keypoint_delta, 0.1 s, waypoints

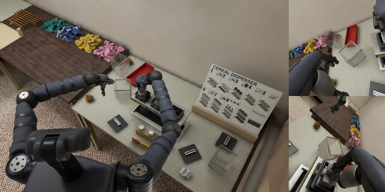R -70 1084 919, 1 99 11, -77 -6 63, 0, tips 15 39 124, 24 51 126, 6 52 125, -10 43 56, -22 42 50. L -284 1029 887, 0 100 0, -16 0 -99, 77, tips 15 -1 124, 24 -92 126, 6 -93 126, -10 -40 66, -22 -39 59. Base. Camera 1337, -4 78 62, 100 5 0

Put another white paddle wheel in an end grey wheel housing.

R499501500t502517494i498491497m500493496r500500500l501499501 L500500500t500500500i500500500m500500500r500499499l500500499 B500500500
